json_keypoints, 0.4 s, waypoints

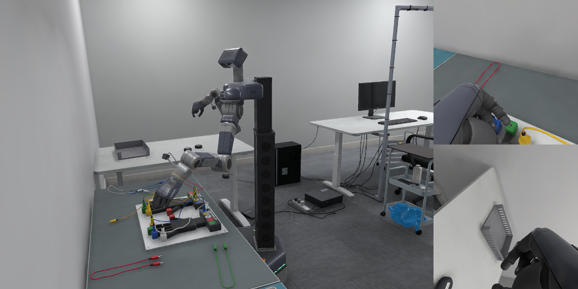R 322 -445 1074, 20 -61 -77, 95 31 0, 11, tips 16 28 125, 15 65 126, 6 43 74, -10 41 66, -21 39 60. L 427 683 884, 42 -19 -88, -42 -91 0, 11, tips 15 -28 125, 15 -65 125, 6 -44 74, -10 -41 66, -21 -39 60. Base. Camera 152 1898 1451, 1 -97 -25, -100 0 -4
{"right": {"points": [297.4, -371.6, 1166.2, 306.8, -449.7, 1074.3, 336.3, -440.1, 1074.4], "thumb": [15.5, 28.1, 124.5], "index": [15.3, 65.0, 125.6], "middle": [5.8, 43.4, 74.4], "ring": [-9.6, 40.8, 65.5], "little": [-21.1, 39.0, 59.7]}, "left": {"points": [375.8, 706.8, 989.8, 420.1, 669.2, 883.7, 433.2, 697.7, 883.7], "thumb": [14.9, -28.2, 124.6], "index": [15.0, -65.5, 125.4], "middle": [6.4, -43.7, 74.1], "ring": [-9.8, -40.6, 65.8], "little": [-21.1, -38.9, 59.7]}, "base": [0.0, 0.0, 0.000]}

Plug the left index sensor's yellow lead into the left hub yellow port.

{"right": {"points": [297.5, -373.5, 1165.4, 307.1, -451.5, 1073.4, 336.3, -442.0, 1073.5], "thumb": [15.6, 28.0, 124.5], "index": [15.2, 65.0, 125.6], "middle": [5.7, 43.5, 74.5], "little": [-20.9, 39.1, 59.8]}, "left": {"points": [376.1, 705.4, 990.7, 420.4, 667.6, 884.5, 433.6, 696.3, 884.6], "thumb": [14.9, -27.7, 124.9], "index": [14.7, -65.1, 125.4], "middle": [6.4, -43.8, 74.0], "ring": [-9.9, -40.7, 65.5], "little": [-21.3, -39.3, 59.3]}, "base": [-1.1, 9.6, 0.058]}
